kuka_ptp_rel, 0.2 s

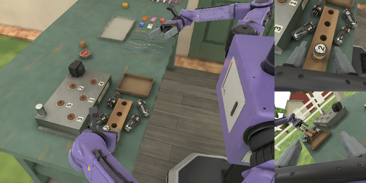R joints 87 123 77 114 19 -72 119, 376 -417 124, 60 79 -7, 71 -58 -41, 94. L joints 117 50 52 102 -14 -53 119, 511 102 64, 1 -74 -68, -100 1 -2, 62. Torso joints 614. Camera 351 507 697, 10 -69 -72, -99 -14 0

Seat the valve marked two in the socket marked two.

R: PTP_REL {A1 0.01, A2 0.05, A3 -0.05, A4 -0.04, A5 0.06, A6 -0.12, A7 -0.02}
L: PTP_REL {A1 -2.77, A2 2.07, A3 1.53, A4 0.26, A5 2.50, A6 1.25, A7 -3.44}
